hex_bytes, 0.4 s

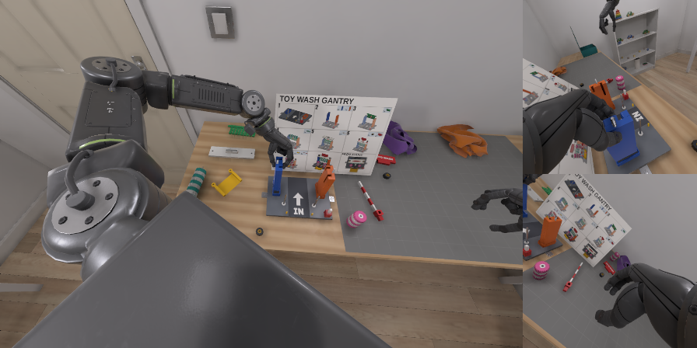R 491 366 131, 0 100 0, 2 0 100, 34, tips 13 16 104, 20 62 105, 5 62 105, -8 34 55, -18 33 50. L 58 454 337, -3 90 -42, -100 0 7, 17, tips 12 -23 104, 19 -53 105, 5 -53 105, -9 -36 47, -18 -35 43. Base. Head 36 56. Camera 624, 0 83 55, 100 0 0

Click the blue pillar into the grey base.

8008008008008008009518008008008008008008008008008008008008008008007F07ED83080D81F7E7F93800800800800800800800800800800800800800800800800800800800800
